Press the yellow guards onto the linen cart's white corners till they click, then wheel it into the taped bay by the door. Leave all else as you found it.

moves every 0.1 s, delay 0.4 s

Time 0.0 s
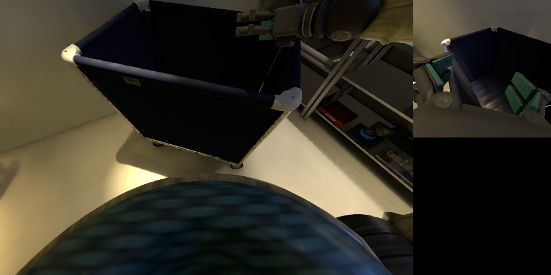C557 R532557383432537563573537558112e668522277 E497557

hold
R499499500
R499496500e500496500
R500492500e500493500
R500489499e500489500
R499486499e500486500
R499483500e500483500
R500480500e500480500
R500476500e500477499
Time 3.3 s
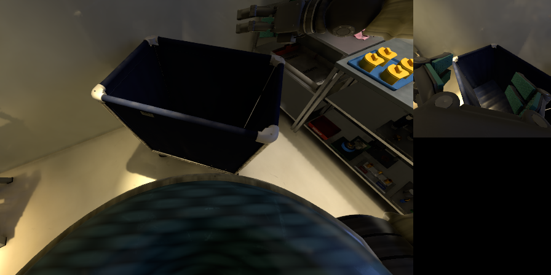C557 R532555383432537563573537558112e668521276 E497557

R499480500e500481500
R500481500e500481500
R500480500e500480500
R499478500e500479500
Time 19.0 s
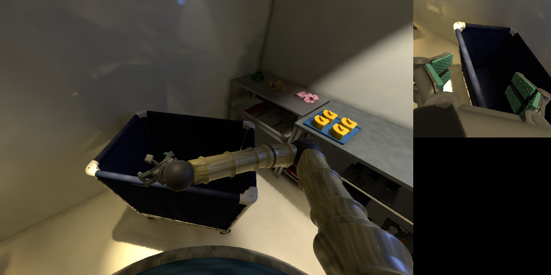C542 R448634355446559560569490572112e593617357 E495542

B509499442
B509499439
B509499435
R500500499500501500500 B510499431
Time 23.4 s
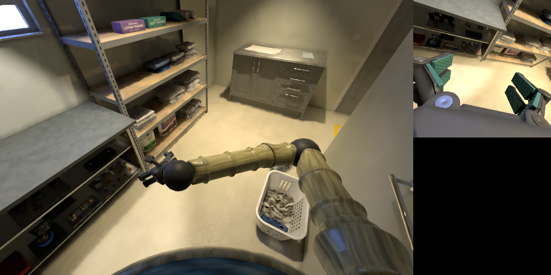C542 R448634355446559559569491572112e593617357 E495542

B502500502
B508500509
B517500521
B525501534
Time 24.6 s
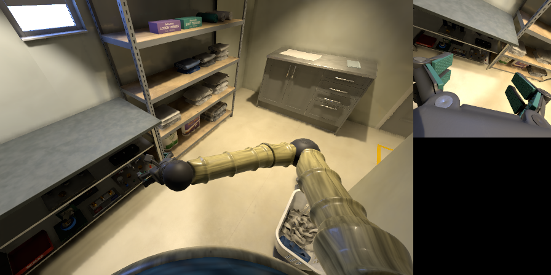C542 R447634355446559559569491572112e596617352 E495542

B566506576
B565506573
B562505568
B557505563
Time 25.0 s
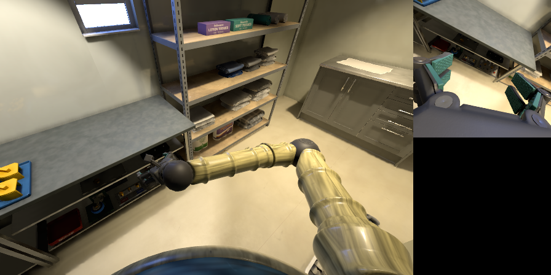C542 R447634355445559559569491572112e596617350 E495542

B552504559
B547504550
B540503543
B532502534
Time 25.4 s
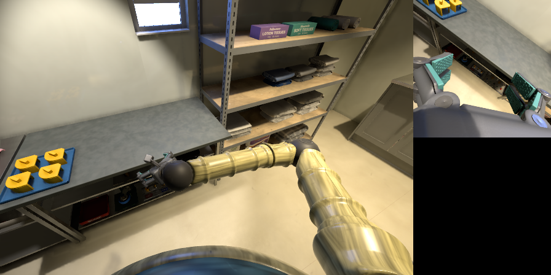C542 R447634355446559559569491572112e596617351 E495542

R501499498 B524502525
B515502516
R501499499 B506501506
hold
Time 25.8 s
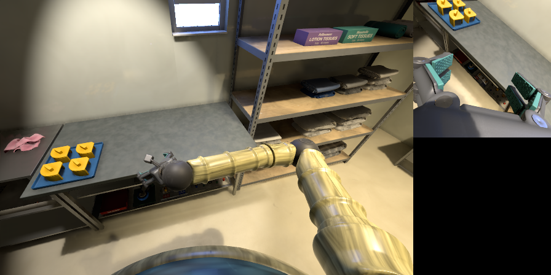C542 R447634355446560559569491572112e594617353 E495542

R501498498
hold
hold
hold
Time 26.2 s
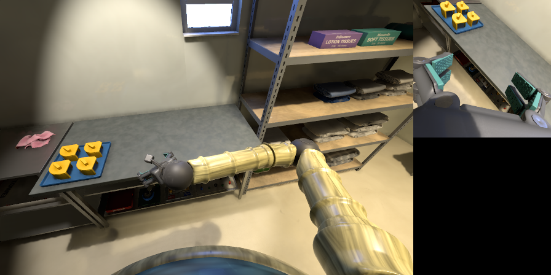C542 R448634355446559559569491572112e592617357 E495542

hold
hold
hold
B500500500
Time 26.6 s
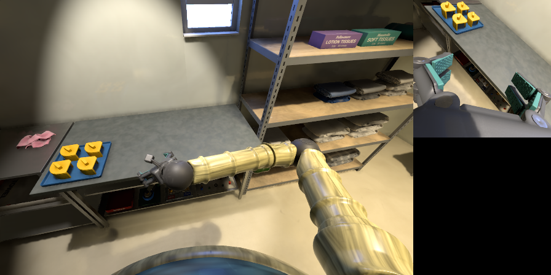C542 R448634355446559559569491572112e593617357 E495542

B500500504
B500500511
B501500520
R498500500 B502500528
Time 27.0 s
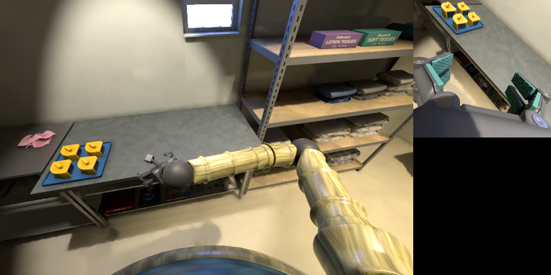C542 R448634355446559559569491572112e593617357 E495542

B501500536
B501500544
B502500551
R499500499 B502500558
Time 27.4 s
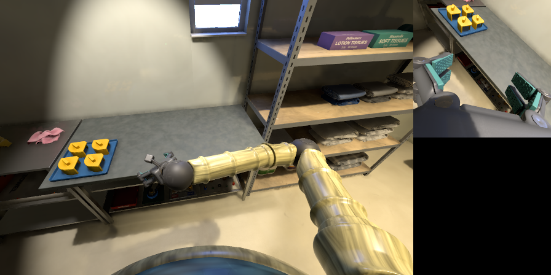C542 R448634355445559559569491572112e594617356 E495542

R498501500 B502500563
B502500568
B502500572
B503500576
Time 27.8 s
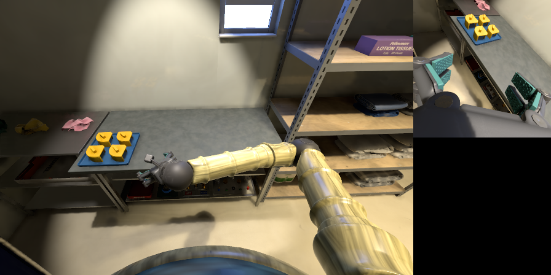C542 R447633355446559559569491572112e595617355 E495542

B503500579
B502500580
B502500581
B503501581
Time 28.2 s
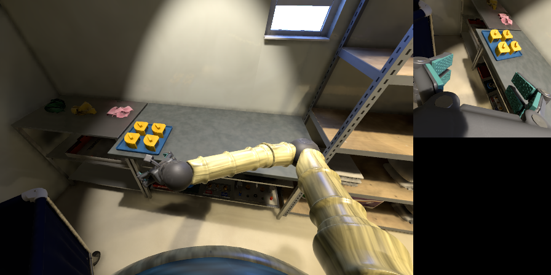C542 R447634355446559559569491572112e596617354 E495542

B503501579
B502501575
B502501573
B502501569
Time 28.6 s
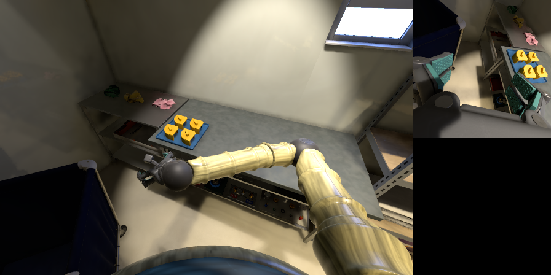C542 R447634355446559559569491572112e596617354 E495542

B502501565
B502501558
B501501552
B501501545
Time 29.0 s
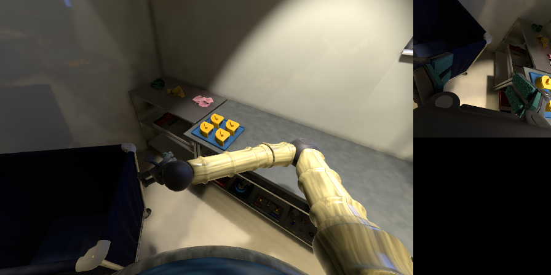C542 R447634355446559559569491572112e596617355 E495542

R501499499 B501501538
B501501530
B500501521
B500501513
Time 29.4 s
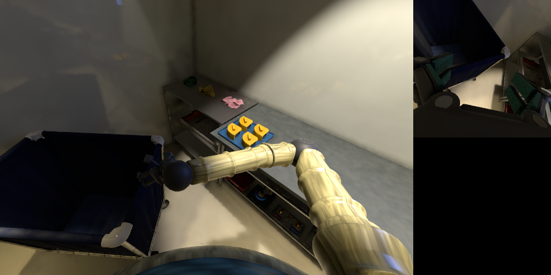C542 R447634355446559559569491572112e594617355 E495542

R501499500
R501500501
hold
R500500499
